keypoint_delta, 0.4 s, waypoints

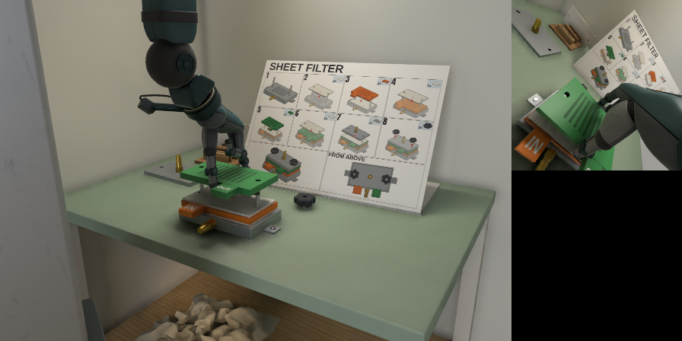R -51 266 791, 12 99 -7, 57 -1 82, 59, tips 16 -4 125, 16 95 127, 7 45 63. Base. Camera 361, -1 32 95, 100 2 0

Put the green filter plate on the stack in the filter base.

R500504500509500512490500488t503534500i500468500m500500500 B500500500
